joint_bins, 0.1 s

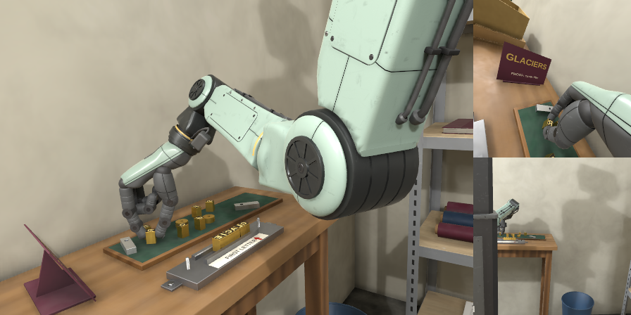R joints 43 16 90 34 -86 -59, 551 -269 37, 3 2 -100, 94 34 3, 3, tips 19 39 148, 22 70 150, 8 52 86, -13 48 75. Torso joints 694. Base. Camera 153 254 285, 38 -91 -19, -93 -37 -6

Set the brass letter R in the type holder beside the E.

128 127 135 127 125 134 0 128 128 128 128 128 128 128 128 128 128 128 128 128 128 128 128
